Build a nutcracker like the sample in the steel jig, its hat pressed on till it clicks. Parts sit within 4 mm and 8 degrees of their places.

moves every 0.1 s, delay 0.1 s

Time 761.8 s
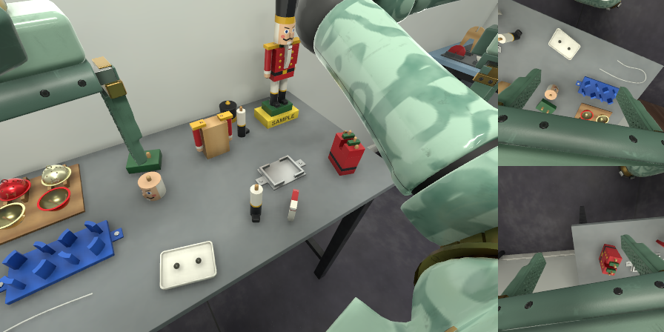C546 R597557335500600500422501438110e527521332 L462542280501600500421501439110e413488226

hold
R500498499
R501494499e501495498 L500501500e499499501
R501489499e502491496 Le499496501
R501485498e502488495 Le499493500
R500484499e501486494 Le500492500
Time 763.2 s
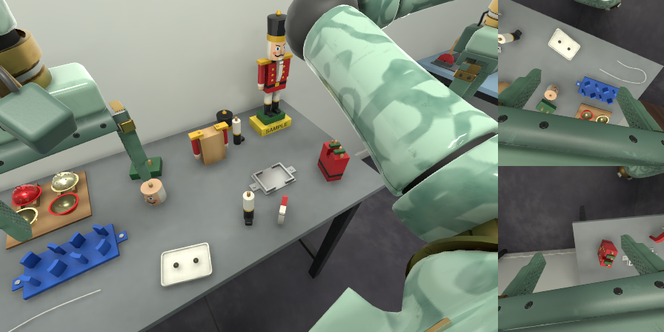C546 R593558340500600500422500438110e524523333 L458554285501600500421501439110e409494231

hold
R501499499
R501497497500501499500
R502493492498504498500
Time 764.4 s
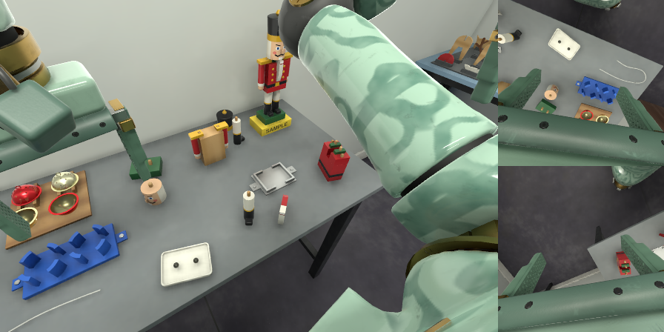C546 R590536315517597484402515488110e521522331 L458553285501600500421501439110e409494231

R471463449499537489500e493499497
R463467448501540488500e494500497
R457471447504542488500e491499496
R453477448505541488500e493500497
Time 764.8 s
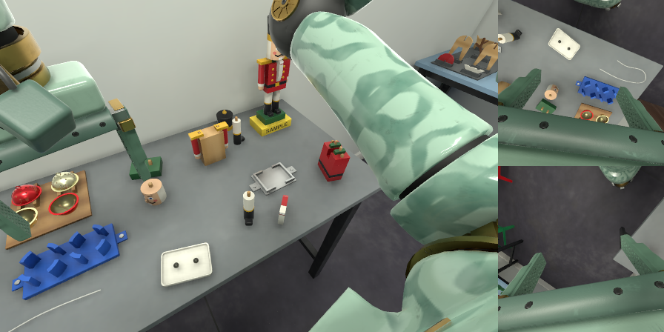C546 R575522293522594475416531544110e517522330 L458553285501600500421501439110e409494231

R450482451506539489500e499499499
R450487455506535491500e504497501
R451491459505532492500e512495504
R451496463504529494500e520495508
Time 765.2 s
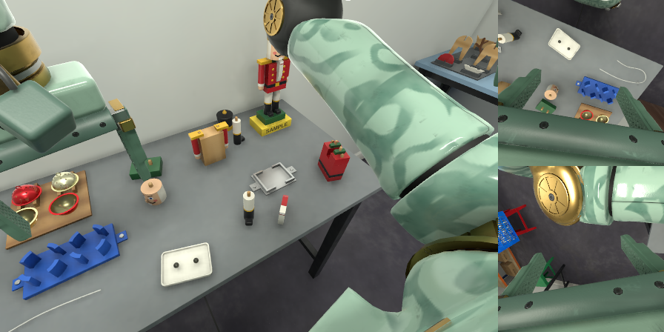C546 R553516274523593473455535582110e519521330 L458553285501600500421501439110e409494231

R451501471505529497500e527491509
R451507482506530499500e538489510
R453513494508531501500e547488510
R456518506509532502500e551489508
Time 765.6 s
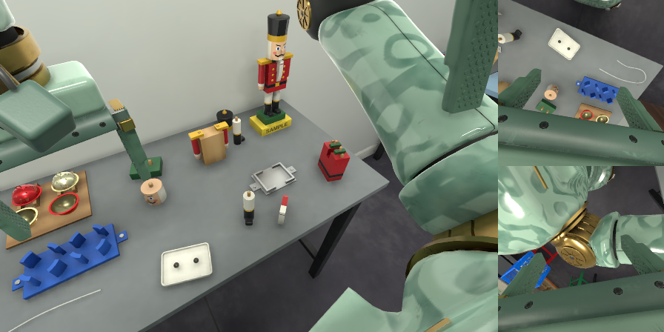C546 R532519266515595474495527596110e533516333 L458553285501600500421501439110e409494231

R461521518510533502500e553491505
R468522528511532502500e553493502
R476522534511529502500e552496500
R484521538509527502500e548500497
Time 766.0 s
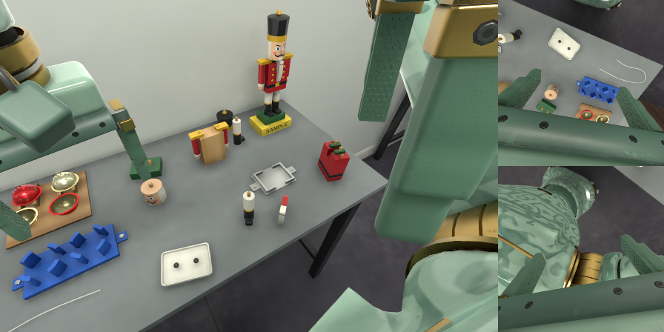C546 R518529277504599485539512591110e554513334 L458553285501600500421501439110e409494231

R490520539508524502500e544502495
R496519538508521501500e540503494
R501517535507518501500e536503492
R504515531505516501500e532505492
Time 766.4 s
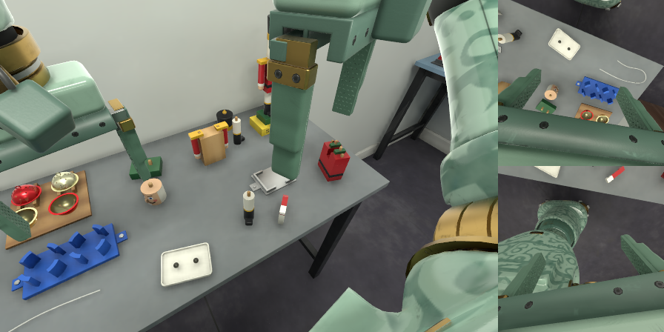C546 R516537294500600494566504575110e571515332 L458553285501600500421501439110e409494231

R506514526504513500500e526507494
R506512521504510500500e520505494
R505508515503508500500e516503495
R504505510502506500500e510503497
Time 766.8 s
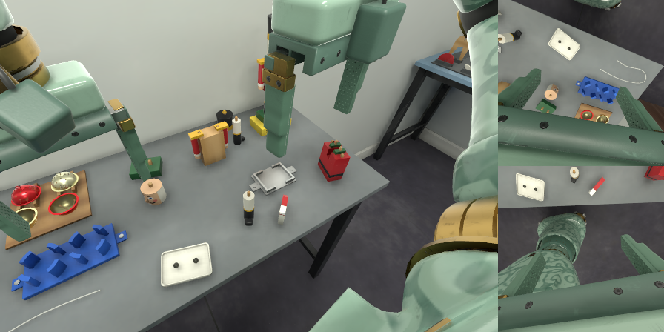C546 R519542303500600499577501564110e580517329 L458553285501600500421501439110e409494231

R503503505e506502498
hold
R500500500
hold
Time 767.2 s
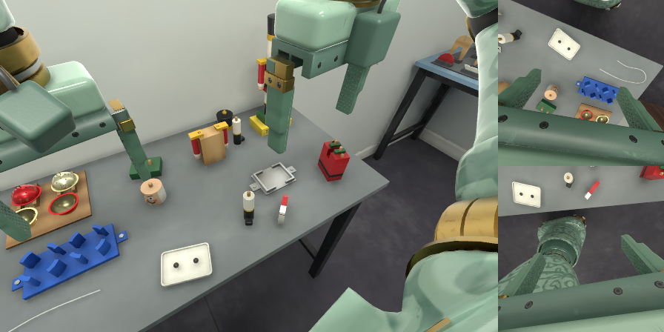C546 R519543305500600500579500562110e581518329 L458553285501600500421501439110e409494231

hold
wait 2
B501500498
B503501492
R500499500 B506503484
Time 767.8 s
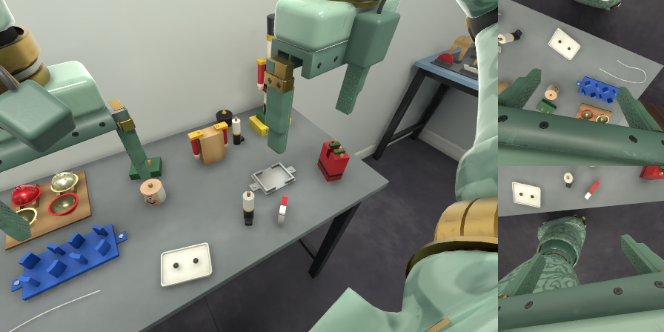C546 R519543305500600500579500562110e581518329 L458553285501600500421501439110e409494231

B510504475
B513505468
B516506461
B518507454
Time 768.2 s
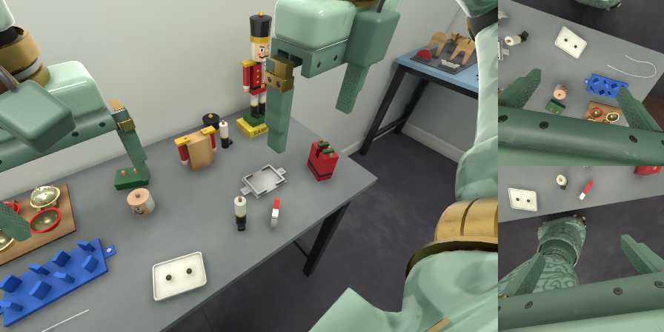C546 R519543305500600500579500562110e581517329 L458553285501600500421501439110e409494231

B520507448
B522508444
B524509441
B525509437
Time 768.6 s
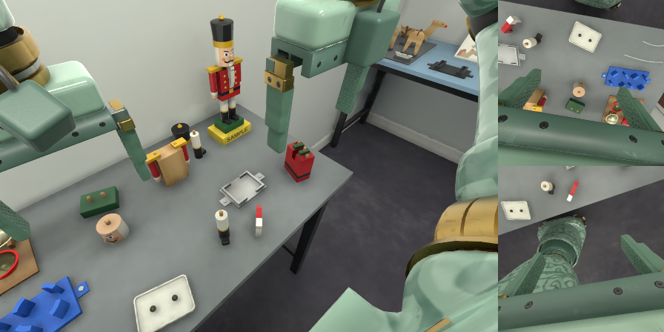C546 R519543305500600500579500562110e581518329 L458553285501600500421501439110e409494231

B526509435
B526509434
B526509435
B526509436
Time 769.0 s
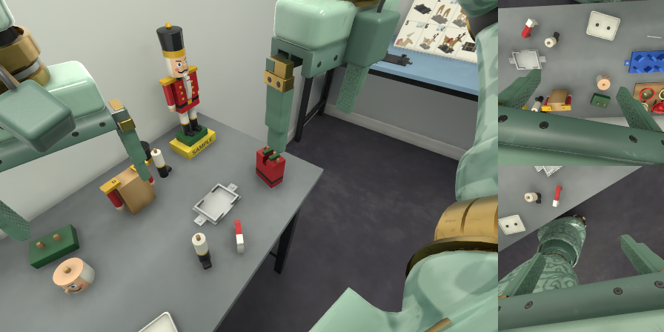C546 R519543305500600500579500562110e581517329 L458553285501600500421501439110e409494231

B525509438
B523508441
B522508445
B520507451
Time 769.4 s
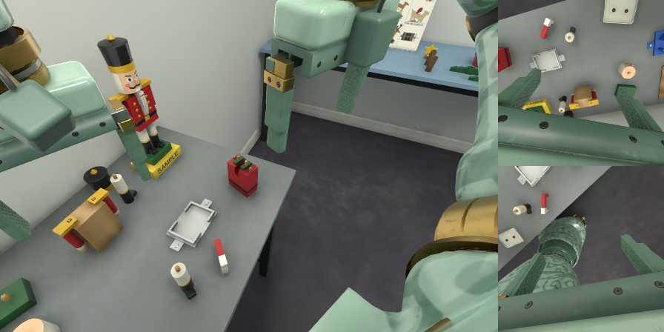C546 R519543305500600500579500562110e581517329 L458553285501600500421501439110e409494231

B517507457
B514506463
B511504470
B508503478
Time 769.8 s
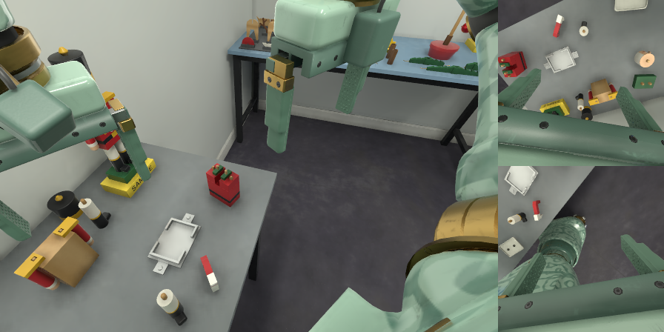C546 R519543305500600500579500562110e581517329 L458553285501600500421501439110e409494231

B506502487
hold
hold
hold
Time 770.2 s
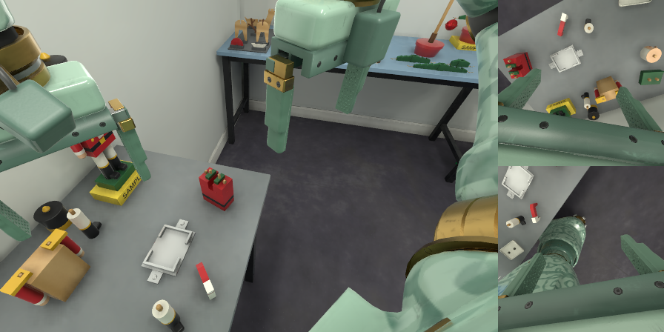C546 R519543305500600500579500562110e581517329 L458553285501600500421501439110e409494231

hold
hold
hold
L488509492500506500474
